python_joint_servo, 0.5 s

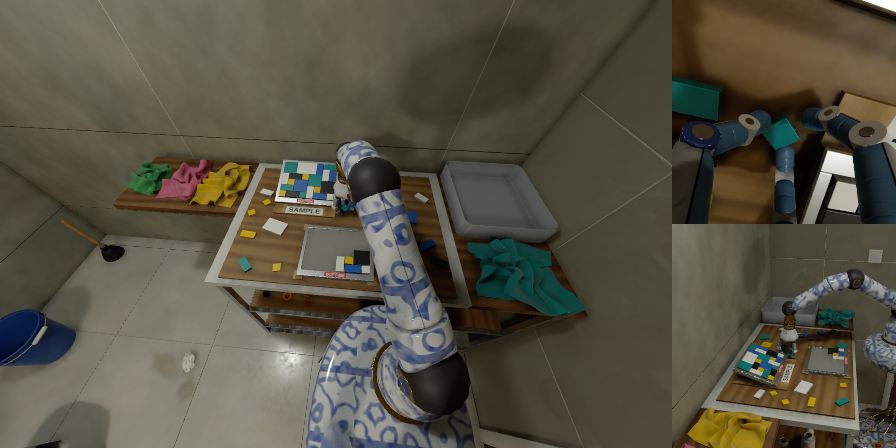R joints -27 53 -15 71 14 57 -65, 609 186 28, 0 0 -100, 24 97 0, 31, tips 0 -22 147, 22 13 147, -20 12 147. Torso joints 527. Base. Head 6 53. Camera 13 159 703, 60 6 -80, 11 -99 0
arm.servo_j([-0.471, 0.924, -0.255, 1.240, 0.241, 1.002, -1.139])
arm.gripper.move(0.031)
arm.move_thumb(0.000, -0.022, 0.147)
arm.move_index(0.022, 0.013, 0.147)
arm.move_middle(-0.020, 0.012, 0.147)
torso.move(0.527)
base.move(0.000, 0.000, 0.000)
head.move(0.105, 0.922)

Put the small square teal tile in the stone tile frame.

arm.servo_j([-0.482, 0.903, -0.266, 1.242, 0.230, 1.019, -1.120])
arm.gripper.move(0.010)
arm.move_thumb(0.000, -0.018, 0.145)
arm.move_index(0.016, 0.009, 0.144)
arm.move_middle(-0.014, 0.007, 0.144)
